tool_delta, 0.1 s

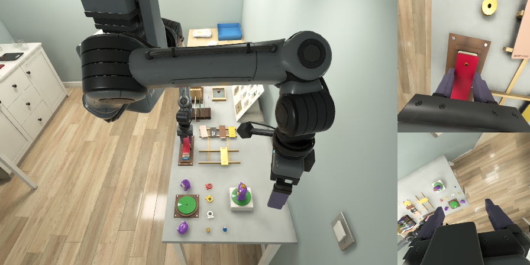R 154 449 269, 0 100 0, -28 0 -96, 94. L -129 1065 955, 0 100 0, 100 0 -2, 41. Base. Camera 1109, -3 72 69, 100 5 0

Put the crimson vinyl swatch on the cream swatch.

L501500506500500500496 B500500500
